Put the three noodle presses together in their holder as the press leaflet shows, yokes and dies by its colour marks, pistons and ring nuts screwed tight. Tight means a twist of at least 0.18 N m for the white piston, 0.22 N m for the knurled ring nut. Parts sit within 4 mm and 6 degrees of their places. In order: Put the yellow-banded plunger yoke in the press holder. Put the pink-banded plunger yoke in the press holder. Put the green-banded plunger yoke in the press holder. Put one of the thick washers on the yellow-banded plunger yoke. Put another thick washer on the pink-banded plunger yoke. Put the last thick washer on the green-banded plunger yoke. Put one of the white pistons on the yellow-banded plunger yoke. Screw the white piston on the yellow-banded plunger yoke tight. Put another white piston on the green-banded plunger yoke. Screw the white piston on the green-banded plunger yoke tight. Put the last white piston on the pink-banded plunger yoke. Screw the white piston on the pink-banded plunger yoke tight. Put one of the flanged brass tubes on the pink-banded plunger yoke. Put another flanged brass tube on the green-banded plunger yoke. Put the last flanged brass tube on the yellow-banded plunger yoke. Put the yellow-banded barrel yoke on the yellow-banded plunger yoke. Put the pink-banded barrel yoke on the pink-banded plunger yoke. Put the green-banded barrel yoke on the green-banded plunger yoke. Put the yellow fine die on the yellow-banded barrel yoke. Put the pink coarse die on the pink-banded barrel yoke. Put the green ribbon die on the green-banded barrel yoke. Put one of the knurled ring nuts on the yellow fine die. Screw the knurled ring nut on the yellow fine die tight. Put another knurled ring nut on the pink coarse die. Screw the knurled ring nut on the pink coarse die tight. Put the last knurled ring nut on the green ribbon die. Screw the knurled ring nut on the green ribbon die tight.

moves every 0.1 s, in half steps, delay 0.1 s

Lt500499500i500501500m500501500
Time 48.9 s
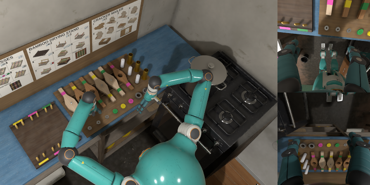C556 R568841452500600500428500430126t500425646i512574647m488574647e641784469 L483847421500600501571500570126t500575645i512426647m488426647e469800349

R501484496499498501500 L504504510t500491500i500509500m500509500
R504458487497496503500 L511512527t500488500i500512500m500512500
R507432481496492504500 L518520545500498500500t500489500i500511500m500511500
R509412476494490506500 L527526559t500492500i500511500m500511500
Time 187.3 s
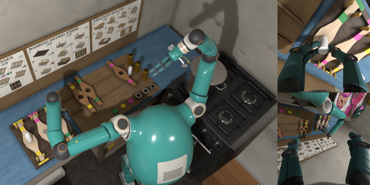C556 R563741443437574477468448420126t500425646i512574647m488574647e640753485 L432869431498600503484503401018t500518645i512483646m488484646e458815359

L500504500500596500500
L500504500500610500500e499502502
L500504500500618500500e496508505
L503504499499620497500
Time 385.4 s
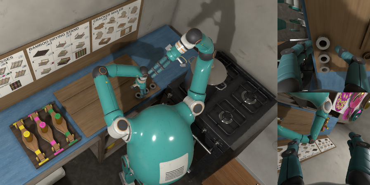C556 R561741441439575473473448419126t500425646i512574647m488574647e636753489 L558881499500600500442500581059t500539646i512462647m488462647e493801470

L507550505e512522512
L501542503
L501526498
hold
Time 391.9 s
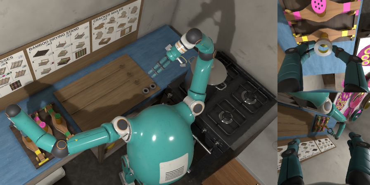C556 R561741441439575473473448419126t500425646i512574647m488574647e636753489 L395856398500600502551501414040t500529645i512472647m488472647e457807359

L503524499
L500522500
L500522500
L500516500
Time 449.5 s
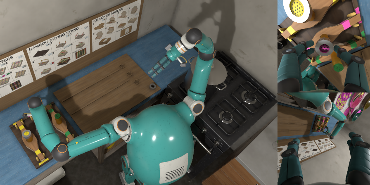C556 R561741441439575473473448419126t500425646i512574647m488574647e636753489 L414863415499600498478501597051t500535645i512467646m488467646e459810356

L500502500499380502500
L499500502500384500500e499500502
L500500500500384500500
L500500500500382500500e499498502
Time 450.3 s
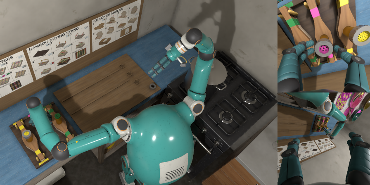C556 R561741441439575473473448419126t500425646i512574647m488574647e636753489 L414863415502600499410501457051t500535645i512467646m488467646e458808357

L498502499500384500500
L498500499500392500500
L500500500500408500500e501502498
L500500500500444500500
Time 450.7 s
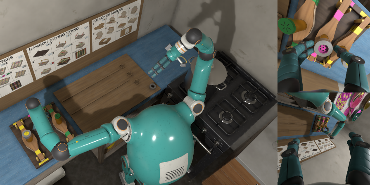C556 R561741441439575473473448419126t500425646i512574647m488574647e636753489 L414863415502600501474502403051t500535645i512467646m488467646e459807356

L500500500
hold
L500500500500500500500
hold
Lt500496500i500504500m500504500
Lt500495500
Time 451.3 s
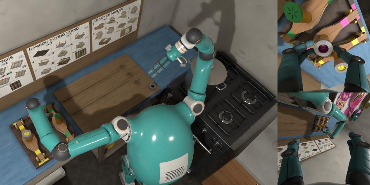C556 R561741441439574473473448419126t500425646i512574647m488574647e636753489 L414863415502600502499502400051t500535645i512467646m488467646e459808356

Li500504500m500505500
Lt500496500i500504500m500505500
Lt500501500i500504500m500500501
Lt500496500i500503500m500503500
Lt500486496i500509498m500510497
Lt500477493i500516496m500518495
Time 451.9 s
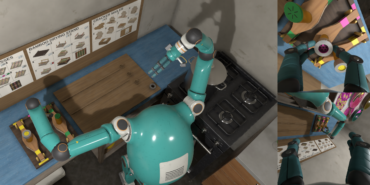C556 R561741441439575473473448419126t500425646i512574647m488574647e636753489 L414863415502600502499502400043t500531645i512471647m488471647e459808356

L500502500500504500500t500475491i500518495m500519494
L500504500500518500500t500475491i500519494m500520494
L500506500500538500500
L500510500500572500500i500519495
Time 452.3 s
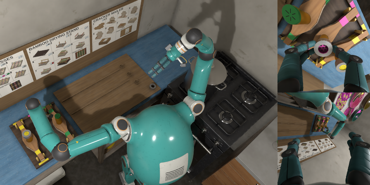C556 R561741441439574473473448419126t500425646i512574647m488574647e636753489 L414863415502600502489502401040t500529645i512472646m488472646e459808356

L502512501500602500500e496506505
L502512501498616499500e496508505
L500510500498618499500e496504505
L502512501499620497500e496502505
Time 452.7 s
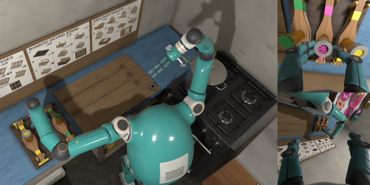C556 R561741441439574473473448419126t500425646i512574647m488574647e636753489 L414863415502600500424501435039t500529645i512473646m488472646e459809357

L502512501501620498500e497504503
L503510499500618500500e501504498
L503510499498618499500e501504498
L503512499499618497500e501504498
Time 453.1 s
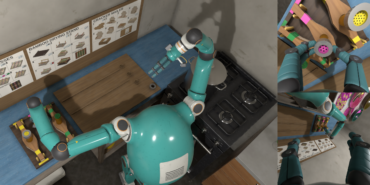C556 R561741441439574473473448419126t500425646i512574647m488574647e636753489 L414864415500600498402501519039t500529645i512473646m488472646e458809357

L503512499499620497500e502504496
L503510497499620497500e502506494
L502510496499620497500e502506494
L502512496498620499500e502506494
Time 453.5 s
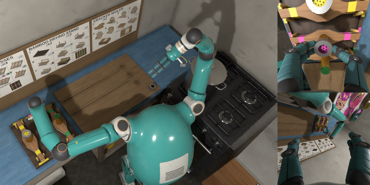C556 R561741441439574473473448419126t500425646i512574647m488574647e636753489 L414864415499600498454501589039t500529645i512473646m488472646e458810357

L502510496500618500500e502506494
L502510494499620497500e502508494
L502510496499620497500e502508494
L502510496498618499500e506504492
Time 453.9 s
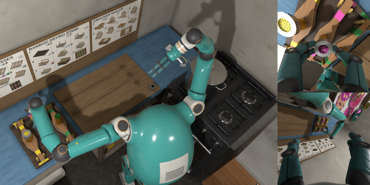C556 R561741441439574473473448419126t500425646i512574647m488574647e636753489 L414864415498600500541501591039t500529645i512473646m488472646e459811356

L500510496498618499500e506504492
L500510494499618497500e502506496
L500510496499618497500e502506496
L500510496498618499500e502504496
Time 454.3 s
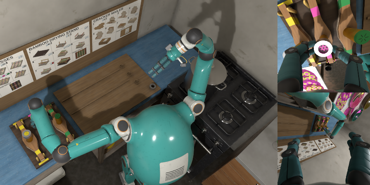C556 R561741441439574473473448419126t500425646i512574647m488574647e636753489 L414864415498600502597502526039t500529645i512473646m488472646e459812355

L500510496500618500500e501504498
L497510497499610497500e500504500
L497510497499598497500e500502500
L499510497500558500500e501502498
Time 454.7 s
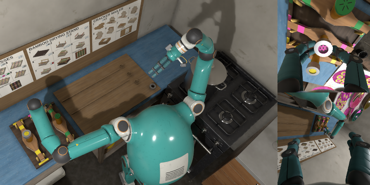C556 R561741441439574473473448419126t500425646i512574647m488574647e636753489 L414864415499600503583502444039t500529645i512473646m488472646e459813355

L499510497500520500500
hold
hold
L499502497t500487497i500510498m500510498
L499498497t500499500i500501500m500501500
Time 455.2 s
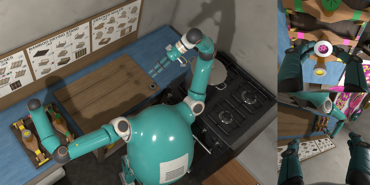C556 R561741441439574473473448419126t500425646i512574647m488574647e636753489 L414864415500600503572502431039t500529645i512473646m488472646e459813355

L498498499498498499500t500501500i500499500m500499500
L498498499498496499500t500502500i500498500m500498500
L500500500500482500500t500503500i500497500m500497500
L500500500500460500500
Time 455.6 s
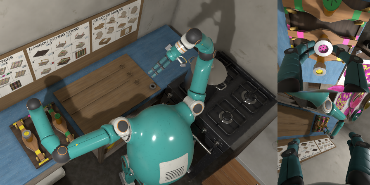C556 R561741441439575473473448419126t500425646i512574647m488574647e636753489 L414863415500600502573501432044t500531645i512470646m488470646e459813355

L500500500500428500500i500497500m500498500e501502498
L500500500500398500500t500501500m500498500
L502500501500386500500t500501500e500498500
L502500501499382502500t500501500
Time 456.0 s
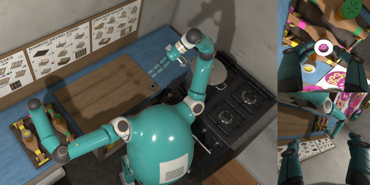C556 R561741441439575473473448419126t500425646i512574647m488574647e636753489 L414863415499600502597501478049t500533645i512467646m488468646e459812355

L500500500499382502500e500498500
L500500500500384500500t500501500i500499500
L500500500500382500500e498496504
L500502500500382500500
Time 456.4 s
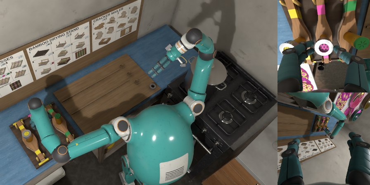C556 R561741441439575473473448419126t500425646i512574647m488574647e636753489 L414863415498600501578501562051t500534645i512467646m488467646e459811355

L500500500499382502500e498498504
L502500501499384502500
L502500501500382500500
L500500500500382500500e499496502
